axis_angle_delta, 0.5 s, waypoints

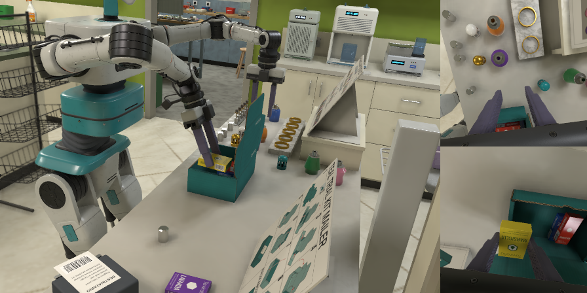R 450 -70 923, 40 -2 -92, 3 100 -1, 57. L 518 269 984, 0 0 -100, 100 -3 0, 49. Base. Camera 764 -1118 1415, -25 89 -38, 95 30 8

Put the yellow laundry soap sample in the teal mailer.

right position: 0.4 5.5 -0.9; rotation: 0.12 -0.99 -0.02 3.7; gripper: 4.5
left position: 0.0 0.0 0.0; rotation: -0.68 -0.60 0.42 0.1
base: 0.0 0.0 0.0
